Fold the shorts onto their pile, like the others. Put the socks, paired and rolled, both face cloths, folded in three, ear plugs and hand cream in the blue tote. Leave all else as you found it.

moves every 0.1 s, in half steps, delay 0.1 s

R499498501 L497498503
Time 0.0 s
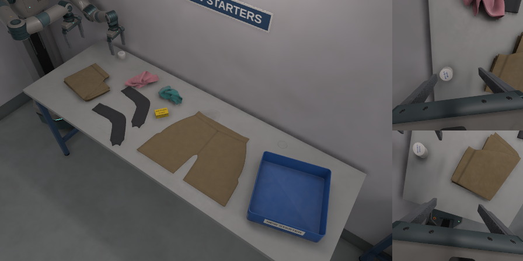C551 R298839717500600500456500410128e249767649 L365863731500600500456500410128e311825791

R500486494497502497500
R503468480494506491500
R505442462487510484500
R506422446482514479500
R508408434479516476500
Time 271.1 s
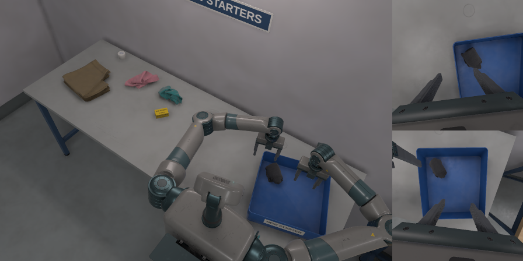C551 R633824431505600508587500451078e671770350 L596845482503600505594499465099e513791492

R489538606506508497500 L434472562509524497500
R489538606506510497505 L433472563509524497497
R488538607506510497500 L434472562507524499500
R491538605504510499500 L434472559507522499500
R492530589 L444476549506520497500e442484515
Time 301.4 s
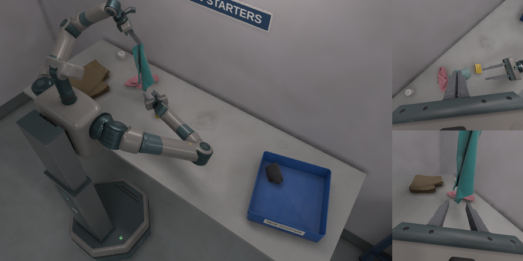C551 R434841595463535586592500539052e510824470 L425779634539591514533500406003e327761641

R436490535508512503500e433600560
R440492542508512503496e422606560
R454496553508512503500e423596559
R471496562508512503500e420586553
R485498556507510501500e430572540
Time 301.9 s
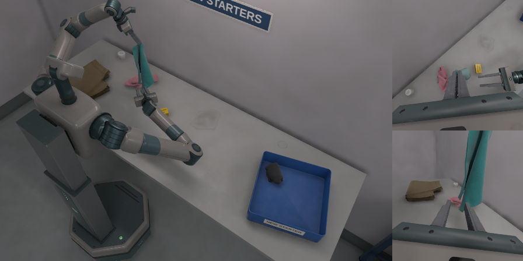C551 R421840603469530590595500532042e497843483 L424779634539591514533500406003e327761641

R494500545507508501500e442556529
R497500525504506501500e463536517
R498500513503504500497e480518508
Re491506503
hold
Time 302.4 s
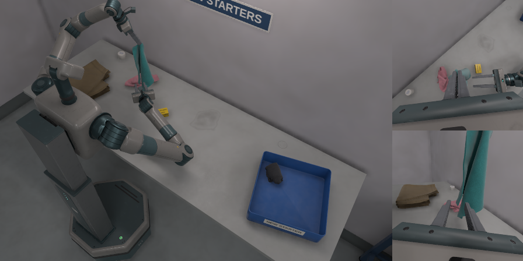C551 R419840612474526593596500527039e487854489 L424779634540591514533500406003e327761641

hold
hold
hold
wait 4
R493498501e493506504
R487500504e483514508
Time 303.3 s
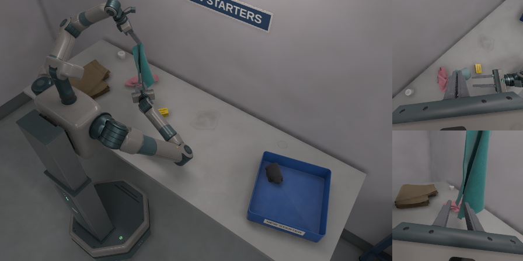C551 R419840612474526593596500527039e486854489 L424779634540591514533500406003e327761641

R480504511e473522515
R480508517e467526518
R484508524e470520521
R488508528
R496508530
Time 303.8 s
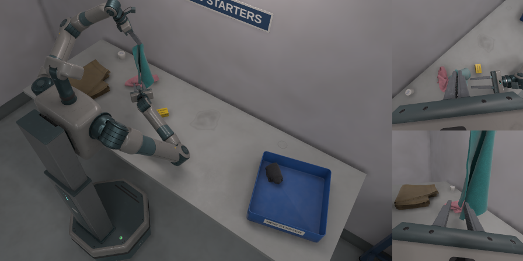C551 R416841615474526593596500527039e481858491 L424779634540591514533500406003e327761641

R497508531
R498508530
R497508531
R494508531
R493506530
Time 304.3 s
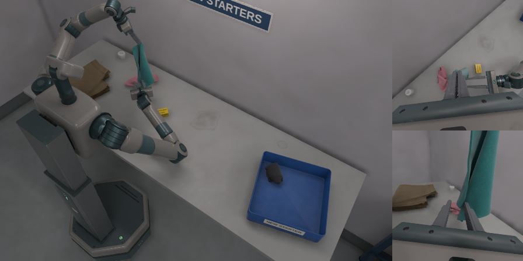C551 R416843622474526593596500527039e479859496 L424779634540591514533500406003e327761641

R493506524
R493502518
hold
hold
hold
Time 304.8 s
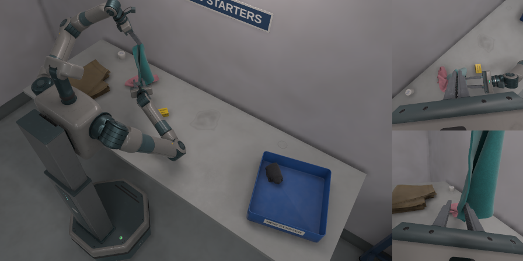C551 R414845627474526593596500527039e477859500 L424779634540591514533500406003e327761641

R499498499
hold
hold
hold
hold
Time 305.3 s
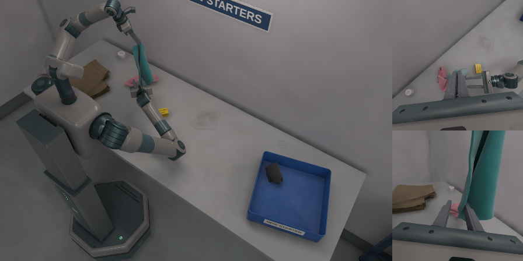C551 R414845627474526593596500527039e477859500 L424779634540591514533500406003e327761641

hold
hold
hold
hold
hold
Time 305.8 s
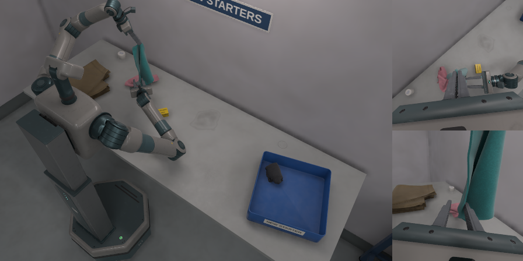C551 R414845627474526593596500527039e477859500 L424779634540591514533500406003e327761641

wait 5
R501498499500500500488
R503500500500500500475
R504500501
R506500503500500500493
R506498503500500500486
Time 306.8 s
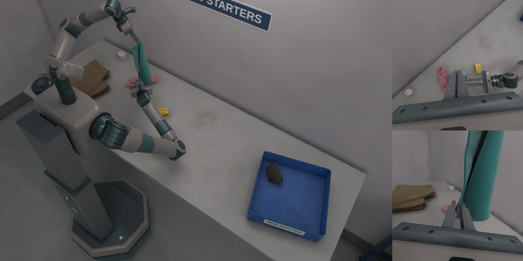C551 R415845627474526593596500527014e477859500 L424779634540591514533500406003e327761641

R504498501
R503498500
hold
hold
hold
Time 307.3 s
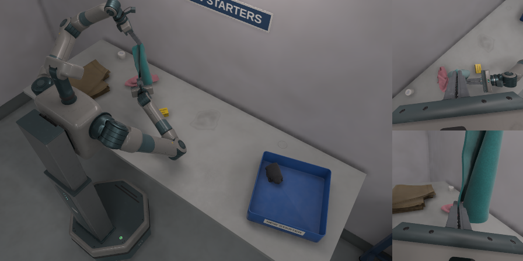C551 R415845628474526593596500527003e477858500 L424779634540591514533500406003e327761641

hold
hold
hold
hold
hold
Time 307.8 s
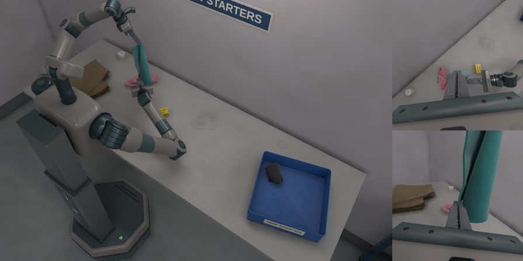C551 R415845628474526593596500527003e478858500 L424779634540591514533500406003e327761641

hold
hold
hold
hold
hold
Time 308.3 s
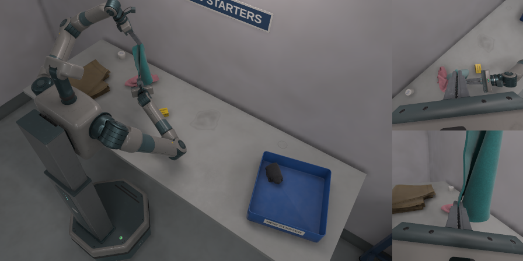C551 R415845628474526593596500527003e478858500 L424779634540591514533500406003e327761641

hold
hold
hold
hold
hold
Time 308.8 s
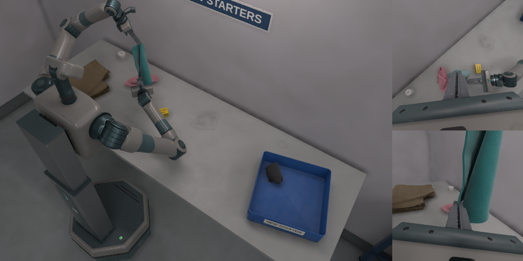C551 R415845628474526593596500527003e477858500 L424779634540591514533500406003e327761641

hold
hold
R511496483496500499500 L500498497499496501500
R524492465489498497500 L501500496499492504500
R543486444482498496500 L503502497497484506500
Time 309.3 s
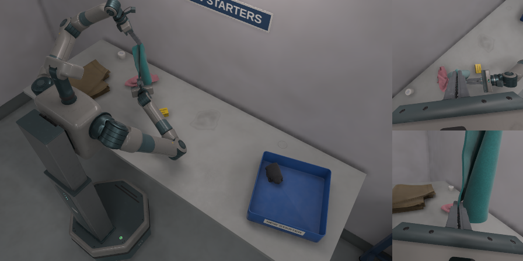C551 R416845627474527593596500527003e478858500 L424779634539591514534500406003e327761641

R553480428477496494500 L506504497497480508500e520472492
R559476420476496493500 L506506497496476510500e516464490
R560472418473496493500 L506508497496476510500
R559470417472496491500 L506510497496476510500e524474490
R559468417469496491500 L506512497493474510500e526472489
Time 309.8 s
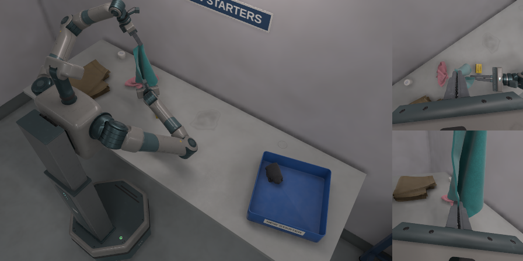C551 R427841613474542587596500529003e493845494 L425781634531594516547500412003e330756639

R559466417468496490500 L506516500491472511500e524466487
R559464417465496490500e564398479 L507518499491470511500e527472487
R557458418463496488500 L507520499491468511500e531482489
R557454421462496487500 L506524497491466511500e533482488
R556446425462496487500 L506526500490466513500e531478486
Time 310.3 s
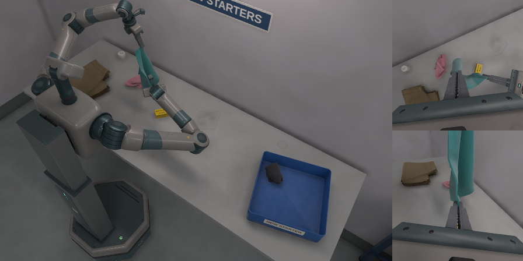C551 R439834597476562574595500531003e507826489 L427785634520597516564500423003e335750637

R551438430461494486500 L506528500489464511500e533482488
R549430435459494487500 L506530500487464510500
R546422444459494487500 L507532499487464510500
R544418451458496486500 L506536500487464510500
R541412459459496484500 L506538500486464508500
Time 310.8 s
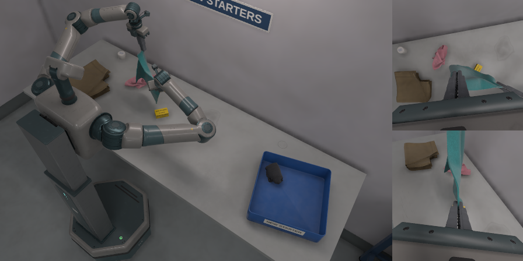C551 R450822584481582554594500534003e514803489 L429791634509599511581499441003e341748635

R538408465459496484500 L506540500484464510500
R534406472459494484500 L506540500484464507500
R526418478465496487500e485398551 L506534500487468507500e523520497
R517434483472496488500e488408534 L504528499490476504500
R509458489e493436516 L501516499494486503500
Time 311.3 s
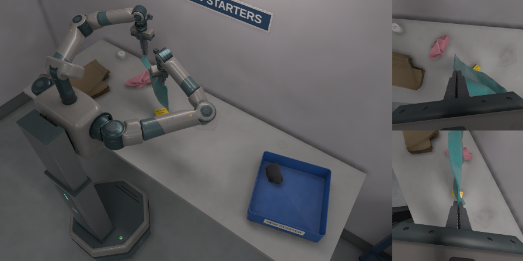C551 R458805578488595529593500536003e514782499 L431799635501600502593500462003e347752634

Re496466507
hold
L499498499500498500500
L499498499
hold
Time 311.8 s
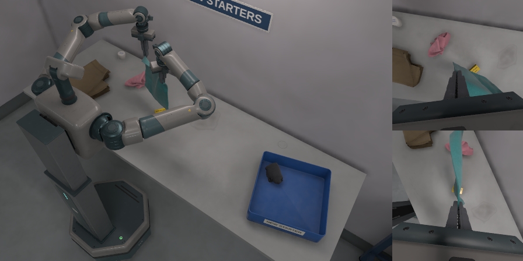C551 R459801577490596525593500537003e513773501 L431801634500600500594500466003e348752634

hold
hold
hold
hold
hold
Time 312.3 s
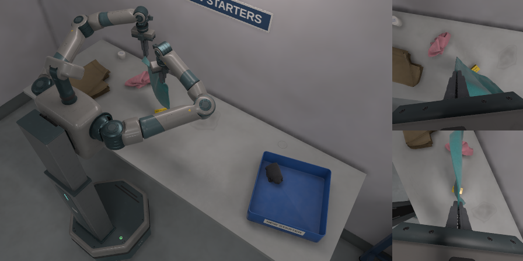C551 R459801577490596525593500537003e513773501 L431801634500600500594500467003e348752634

hold
hold
hold
hold
hold
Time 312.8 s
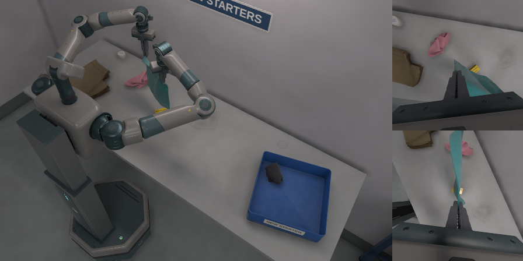C551 R459801577490596525593500537003e513773501 L431801634500600500594500467003e348752634

hold
hold
hold
hold
hold
